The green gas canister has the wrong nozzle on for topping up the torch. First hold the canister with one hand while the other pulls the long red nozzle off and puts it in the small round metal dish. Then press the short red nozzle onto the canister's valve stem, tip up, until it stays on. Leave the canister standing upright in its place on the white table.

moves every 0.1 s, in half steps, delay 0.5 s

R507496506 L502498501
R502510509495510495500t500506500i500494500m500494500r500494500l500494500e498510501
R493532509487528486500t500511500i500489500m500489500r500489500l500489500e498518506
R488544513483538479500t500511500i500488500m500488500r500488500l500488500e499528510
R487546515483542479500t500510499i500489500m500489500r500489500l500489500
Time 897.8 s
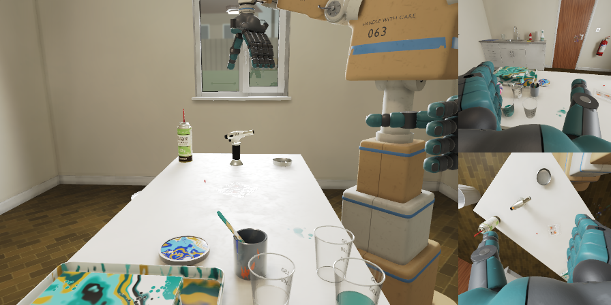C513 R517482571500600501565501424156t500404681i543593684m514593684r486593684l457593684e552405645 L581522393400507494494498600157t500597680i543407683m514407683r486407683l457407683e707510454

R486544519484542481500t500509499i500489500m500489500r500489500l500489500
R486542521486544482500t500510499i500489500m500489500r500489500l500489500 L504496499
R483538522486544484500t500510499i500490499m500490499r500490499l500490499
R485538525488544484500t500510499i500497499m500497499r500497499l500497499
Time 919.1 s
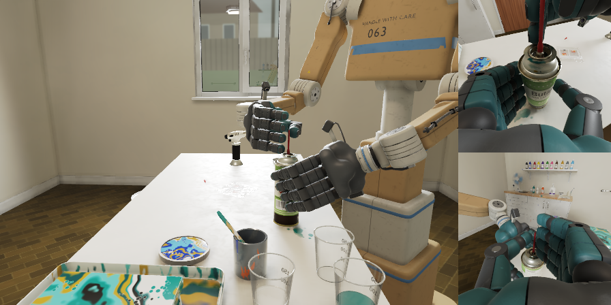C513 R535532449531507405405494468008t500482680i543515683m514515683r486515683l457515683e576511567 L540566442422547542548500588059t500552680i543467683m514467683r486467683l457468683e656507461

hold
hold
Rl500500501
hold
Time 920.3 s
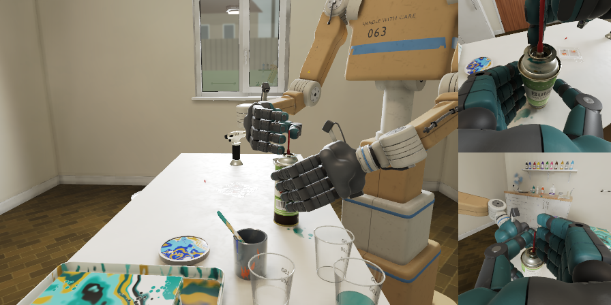C513 R535532449531507405405494468008t500482680i543515683m514515683r486515683l457515683e576511567 L540566442422547542548500588059t500552680i543468683m514467683r486468683l457468683e656507460

hold
R502496501t500505500i500495500m500495500r500495500l500495500
R502494499
hold
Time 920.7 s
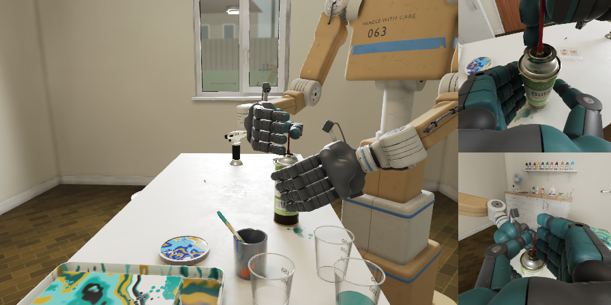C513 R536532448531507405405494468008t500482680i543516683m514515683r486515683l457516683e576511566 L540566442422547542548500588059t500552680i543468683m514467683r486468683l457468683e656507461

R504496501t500505500i500495500m500495500r500495500l500495500
Rt500503498i500499499m500499499r500499499l500499499
Rt500511495i500496498m500496498r500496498l500496498
Rt500519490i500493496m500493496r500493496l500493496
Rt500524487i500490495m500490495r500490495l500490495
Rt500522488m500490496l500490496
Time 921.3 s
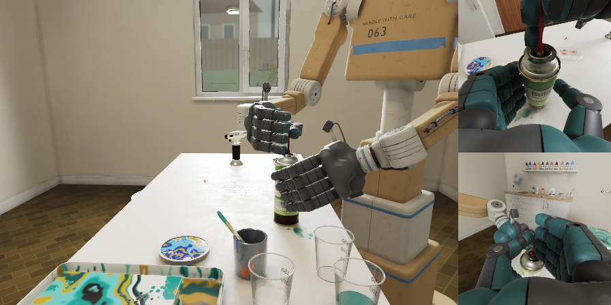C513 R536532447531507405405494468001t500485680i543512683m514512683r486512683l457512683e576511566 L540566442422547542548500588059t500552680i543468683m514467683r486468683l457468683e656507461

Rt500521489i500490496m500490496r500490496
R503496503500500500500l500490496
hold
hold
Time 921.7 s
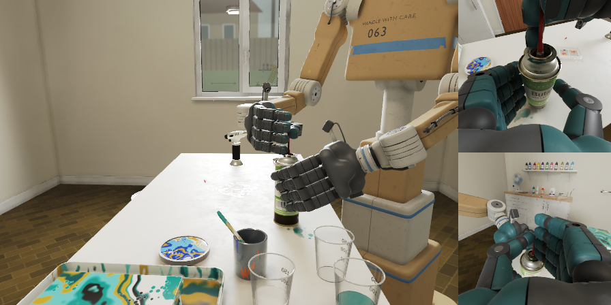C513 R536532447531507405405494468000t500487679i543510683m514510683r486510683l457510683e576511566 L540566442422547542548500588059t500552680i543468683m514467683r486468683l457468683e656507461

R502496501
hold
R502494501
hold
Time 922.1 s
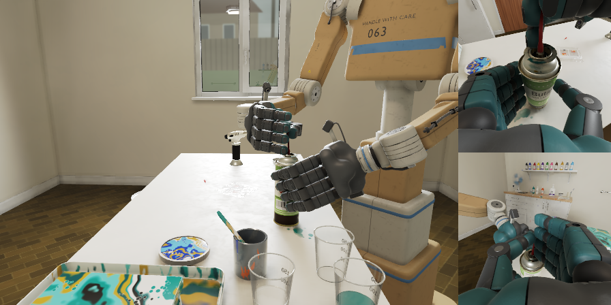C513 R536532447531507405405493468000t500489678i543510683m514510683r486510683l457510683e576511566 L541566442422547542548500588059t500552680i543468683m514468683r486468683l457468683e656507461

R504490501
hold
R504488501
R504488501
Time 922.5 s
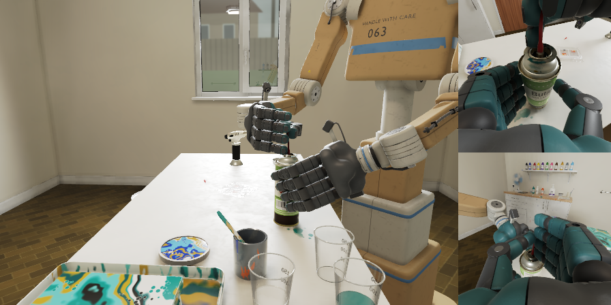C513 R536532447531507405405493468000t500489678i543510683m514510683r486510683l457510683e576511566 L541566442422547542548500588059t500552680i543468683m514468683r486468683l457468683e656507461

R501486502
R501486502
R504484501
R504482501
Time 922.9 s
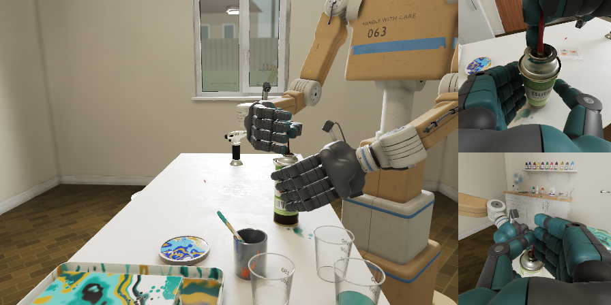C513 R536532447531507405405493468000t500489678i543510683m514510683r486510683l457510683e576511566 L540566442422547542548500588059t500552680i543468683m514468683r486468683l457468683e656507461

R504478501
R502480501
R501488502t500515492l500494497
R501484502t500512494i500495498m500495498r500495498l500495498
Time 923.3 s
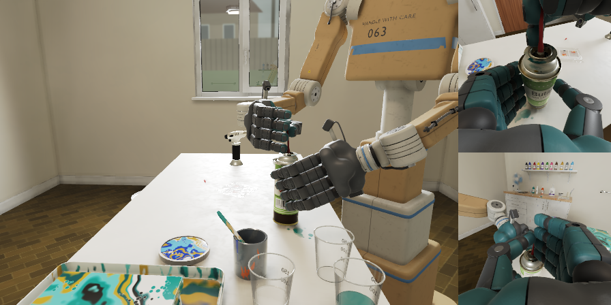C513 R535531447531507405405493468000t500489678i543510683m514510683r486510683l457510683e576511566 L540565442422546542548501588059t500552680i543468683m514468683r486468683l457468683e656507461

R501488502
Rt500513494
Rt500514493i500494498m500494498r500494498l500494498
R504496501
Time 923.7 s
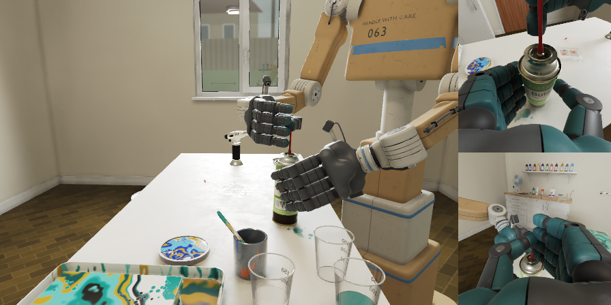C513 R536527447531506405405493468000t500493676i543507682m514507682r486507682l457507682e576511566 L540566442422546542548500588059t500552680i543468683m514468683r486468683l457468683e656507460

Rt500515492i500493497m500493497r500493497l500493497
Rt500514493i500494497m500494497r500494497l500494497 L504496501
Rt500510495i500496498m500497498r500497498l500496498
Rt500499500i500502500m500503500r500503500l500502500
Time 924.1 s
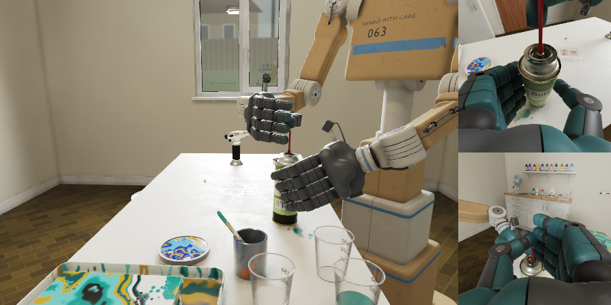C513 R535526447531506405405494468000t500493676i543507682m514507682r486507682l457507682e576511567 L540566442422546542548500588059t500552680i543468683m514468683r486468683l457468683e656507461

Rt500489503i500507501m500508501r500508501l500507501 L503498503
Rt500487504i500507502m500509502r500509502l500507502 L503500503
R504502501
R504510499m500504501r500504501 L504500501
R504516499t500496501
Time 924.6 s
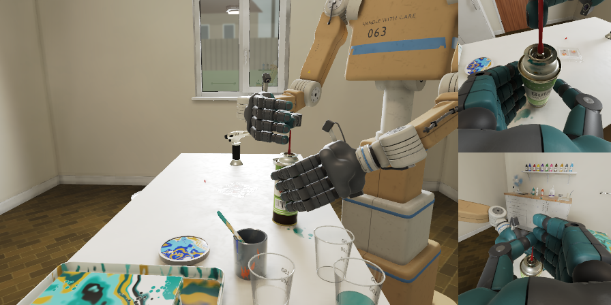C513 R536526447531506405405494468000t500493677i543507682m514507682r486507682l457507682e576511567 L540566442422547542548500588059t500552680i543468683m514468683r486468683l457468683e656507460

R504518501m500501500r500501500
R504516501t500499500
R504514501t500501500m500500499r500500499
R504508501502500501500t500501500
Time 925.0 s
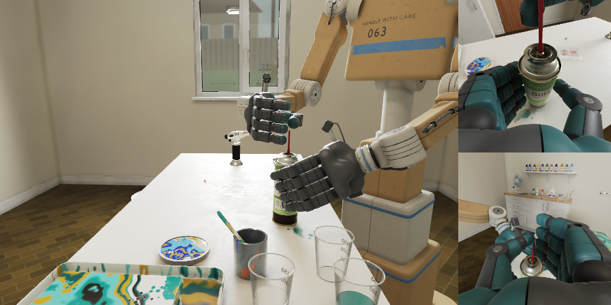C513 R536526447531506405405494468005t500484679i543515683m514515683r486515683l457515683e576511567 L540566442422546542548500588059t500552680i543468683m514468683r486468683l457468683e655507460

R502502501
hold
hold
R499498502
